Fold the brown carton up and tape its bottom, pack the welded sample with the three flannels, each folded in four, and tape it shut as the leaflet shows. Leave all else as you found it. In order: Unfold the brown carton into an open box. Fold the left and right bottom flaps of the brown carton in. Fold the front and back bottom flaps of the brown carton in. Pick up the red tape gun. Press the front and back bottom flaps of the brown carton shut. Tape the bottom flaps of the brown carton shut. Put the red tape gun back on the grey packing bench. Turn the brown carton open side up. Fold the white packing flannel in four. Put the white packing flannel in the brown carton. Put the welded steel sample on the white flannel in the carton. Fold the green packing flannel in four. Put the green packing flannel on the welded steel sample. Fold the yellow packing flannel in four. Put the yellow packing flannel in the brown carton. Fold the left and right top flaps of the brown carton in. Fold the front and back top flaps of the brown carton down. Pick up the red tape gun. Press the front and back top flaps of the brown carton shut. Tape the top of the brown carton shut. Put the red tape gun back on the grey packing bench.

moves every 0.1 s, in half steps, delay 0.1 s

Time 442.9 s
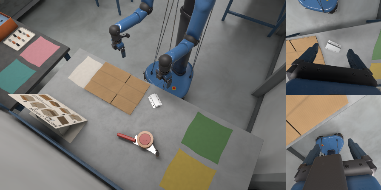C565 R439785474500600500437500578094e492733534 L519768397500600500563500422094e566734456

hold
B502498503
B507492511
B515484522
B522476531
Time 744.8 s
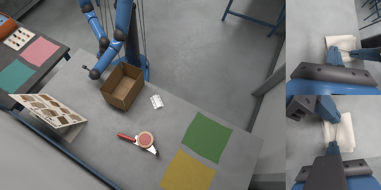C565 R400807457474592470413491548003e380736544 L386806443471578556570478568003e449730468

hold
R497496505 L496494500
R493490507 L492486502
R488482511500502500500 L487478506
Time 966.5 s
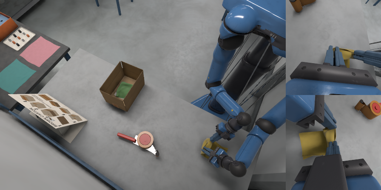C565 R588784303446578469421466551003e601768393 L576787290458575550566488574008e656755316

hold
R500500500502500501500
hold
R502500501e499486506 Le502486501
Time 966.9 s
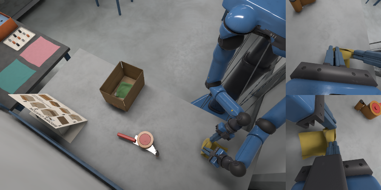C565 R588784303446578469421465551003e601768393 L576787290458576550566488574008e656755316

Re498476511 Le502476501
Re497470512 L500502500e503472502
Re497468512 Le503470502
R500502500e497464512 Le503466502
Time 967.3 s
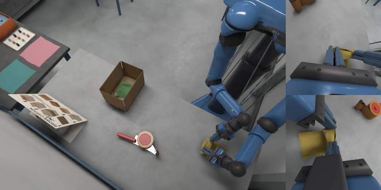C565 R588784303446578469421465551003e600764394 L576787290458575550566488574008e657751317

Re497464512 Le502464501
R502500501e498466511 Le502466501
Re497468508 L500498500e500468500
Re497474508 Le500472500
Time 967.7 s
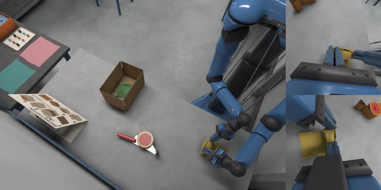C565 R588784303446578469421465551003e600756396 L576787290458575550566488574008e657743317

Re499480506 Le500480500
R499498502
hold
hold
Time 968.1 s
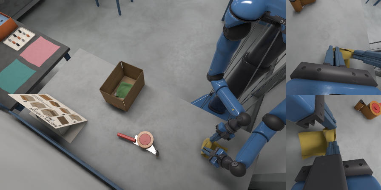C565 R588784303446578469421465551003e600751397 L576787290458576550566488574008e657739317

hold
R502498501
R504498500 L501498498
R508498498 L505498496501500503500
R512498496501500503500 L510498492504498505500
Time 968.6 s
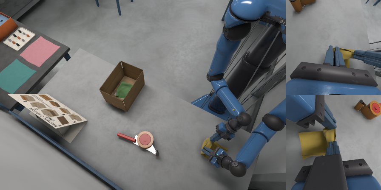C565 R588784303446578469421465551003e600751397 L576787290458576550566488574008e657739317

R519500493501500506500 L514502490506498509500
R524506491504498505500 L517508487506500509500
R522516490506498506500 L518514486506500509500
R521524492506498506500 L518518486505498510500
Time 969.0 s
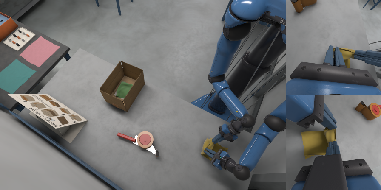C565 R592785300443576470422462550003e601751394 L579788288454570554567488573009e659739316

R521526492504498505500 L518520486507498511500
R522524490504498505500 L518520486505500510500
R522524490504498505500 L518522486505500508500
R522526490502500504500 L518522486505498508500
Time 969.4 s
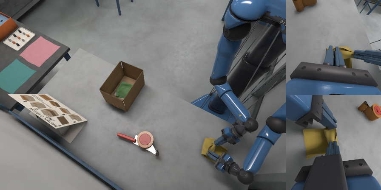C565 R596790298440575471423457547003e603750390 L583792285449565557568489573008e662739314

R524526491502500504500 L518522486503498507500
R524524491504498505500 L518522486501500506500
R522524490 L517522487501500506500
R521524492503500502500 L516522486502498504500
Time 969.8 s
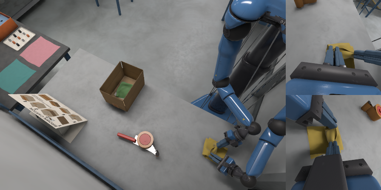C565 R601796296437573472425453546003e606749386 L588798282446560559568490572009e663738311

R519520493503500502500 L515518488502498504500
R518518494503498502500 L512514489501500506500
R514512497 L508512491
R508508498 L504506493
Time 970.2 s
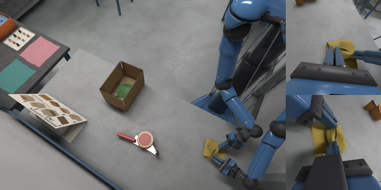C565 R605801294436572473425450544003e608748382 L591802280444557560569491572009e663737307

L500502496
R503500502
hold
hold
R508506498 L503502495502498504500
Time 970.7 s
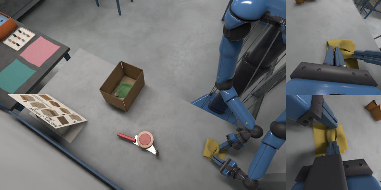C565 R605802293436572473425450544003e609748381 L592803280444557560569491572009e663736307

R516512493499500497500 L508506491503496507500
R517514492499500494500 L511506490503496507500
R516514493499500494515 L511506493504496505500
R512508496
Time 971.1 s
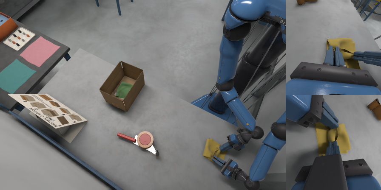C565 R607804292437573472424452545003e610747379 L594804279441554561568491573008e664735305

R507500500
hold
L500500500
hold
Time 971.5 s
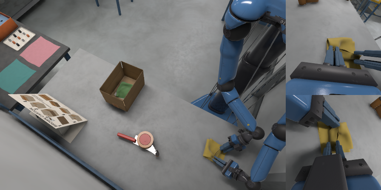C565 R609805291438573472424453545018e611747378 L594805279440552561567491574008e664735304

R501500498
R504496498498500496500
R508492498494500491500
R513490498491500485500
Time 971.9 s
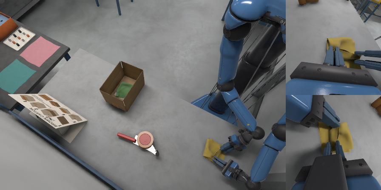C565 R610804291439574471423454545018e610747379 L594805279440552561567491574008e664735304

R517484499488500481500
R514470497488502478500
R506462499487500475500
R489468503491498473500
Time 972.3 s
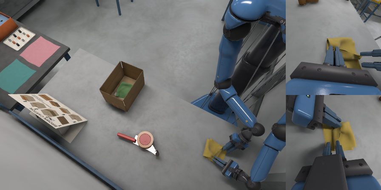C565 R613799290452580464417472549018e608748383 L594805279440552561567491574008e664735304

R475480506496496472497
R465490507502494471500
R463498507505494470500
R461500506505494470500
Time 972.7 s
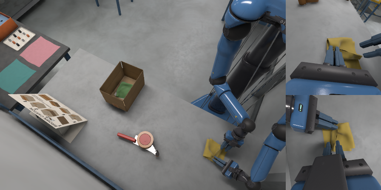C565 R607795292472588461412492546018e602750390 L594805279440552561567491574008e664735304

R460500508503494472496
R461500506503494472500
R464502506505494470500
R463504503505494470500
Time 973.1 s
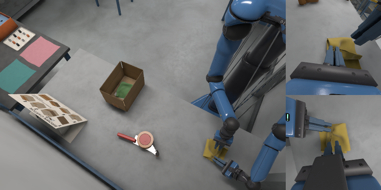C565 R599795293492593463410509543013e598751394 L594805279440552561567491574008e664735304

R463506498503494469497
R464510494505494470500
R466512491505494470500
R468512487505494470500
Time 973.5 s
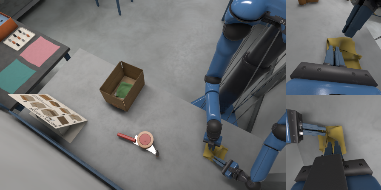C565 R591797293516593466413529539010e595751391 L594805279440552561567491574008e664735304

R469512485503494472500
R471512487502494473500
R473510490503494476503
R481506493503496483503
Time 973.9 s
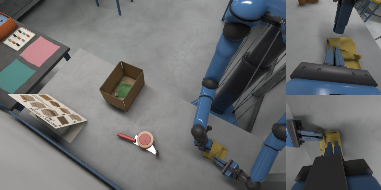C565 R583800289541586471421549536010e589748382 L594805279440552561567491574008e664735304

R489504495502498489503
R494502499500500496496
hold
R500498500500500500500
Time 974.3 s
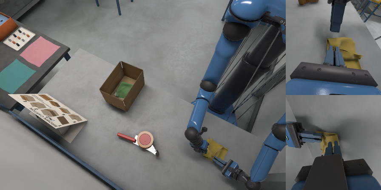C565 R581801288547584472424555535007e585747378 L594805279440552561567491574008e664735304

hold
hold
hold
R504504498500500500503
R509510496500500500493
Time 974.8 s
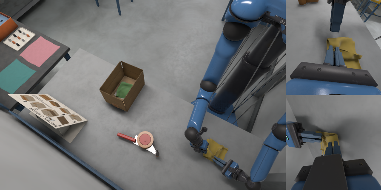C565 R581801288547584472424555535007e585747378 L594805279440552561567491574008e664735304

R511516493
R514522490
R515524491
R513524494
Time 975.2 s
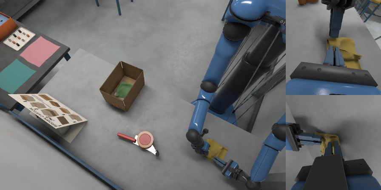C565 R583804287547584472424555535010e586746376 L594805279440552561567491574008e664735304

R508520495
R505514496
hold
R502502501
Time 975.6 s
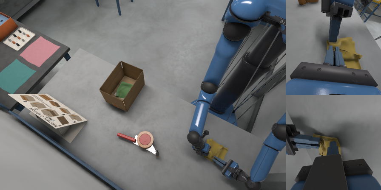C565 R585809285548584472424555535000e586746375 L594805279440552561567491574008e664735304

hold
hold
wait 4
R501502498
hold
